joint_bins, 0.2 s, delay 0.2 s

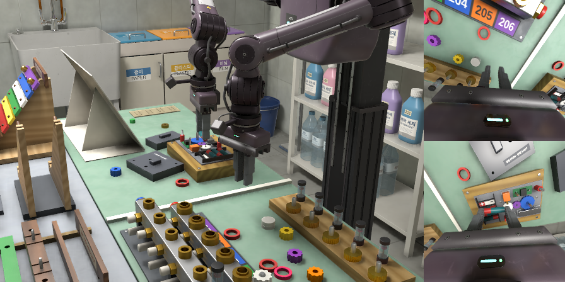R joints 100 0 -114 84 -67 12 2, 458 51 112, 0 0 -100, -13 -99 0, 47. L joints 107 57 -126 94 -68 7 -36, 486 351 107, 0 0 -100, 32 -95 0, 18. Torso joints 757. Base. Camera 981 1291 613, -38 -85 -37, -91 40 0

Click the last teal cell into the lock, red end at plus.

121 125 124 122 133 124 125 86 128 128 128 128 128 128 128 41 128 128 128 128
